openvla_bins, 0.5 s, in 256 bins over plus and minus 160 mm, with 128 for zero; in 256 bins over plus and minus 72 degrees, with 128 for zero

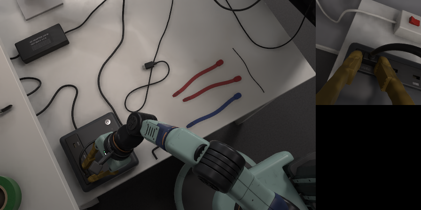R -171 169 797, -61 57 55, -56 -81 21, 20. Camera 895, 1 -26 -97

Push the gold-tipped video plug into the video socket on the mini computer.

128 128 128 128 128 128 82
